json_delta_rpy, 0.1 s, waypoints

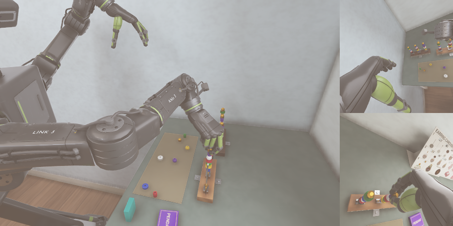R 628 -164 139, 0 0 -100, 55 -84 0, 3, tips 17 37 124, 24 53 125, 5 58 126, -10 43 56, -22 41 51. L 425 142 438, 0 0 -100, -100 0 0, 96, tips 15 12 123, 21 -106 124, 4 -106 125, -13 -107 122, -28 -104 102. Base. Camera 393 -632 544, 19 86 -47, 97 -24 -4

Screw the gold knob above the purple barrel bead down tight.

{"right": {"position": {"x": -0.3, "y": -0.8, "z": 0.1}, "rotation": {"roll": -0.1, "pitch": 0.0, "yaw": -6.7}, "grip": 0.00, "thumb": {"thumb_x": 2.3, "thumb_y": 21.0, "thumb_z": -9.0}, "index": {"index_x": -2.9, "index_y": -9.1, "index_z": -3.8}, "middle": {"middle_x": 0.1, "middle_y": -12.8, "middle_z": -6.1}, "ring": {"ring_x": -0.1, "ring_y": 0.2, "ring_z": -0.4}, "little": {"little_x": 0.7, "little_y": -0.7, "little_z": 1.0}}, "left": {"position": {"x": -0.3, "y": -0.6, "z": 0.2}, "rotation": {"roll": 0.1, "pitch": -0.1, "yaw": 0.0}}, "base": {"forward": -0.2, "left": -0.1, "turn_left": 0.0}}
